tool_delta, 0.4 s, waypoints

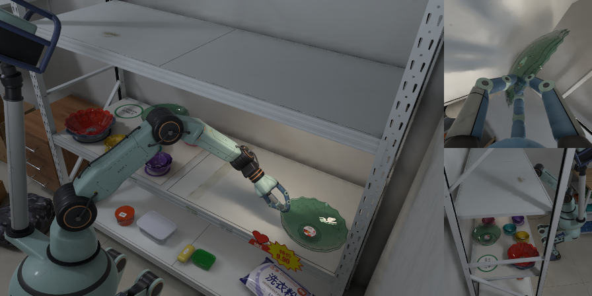R 276 991 1020, 68 59 -43, 50 -80 -32, 1, tips 0 -11 145, 5 5 146, -5 5 146. Base. Camera 1070, 2 58 82, 100 -4 0

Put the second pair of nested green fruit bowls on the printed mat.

R501575443499500500523t500522486i475484477m527482476 B500500500
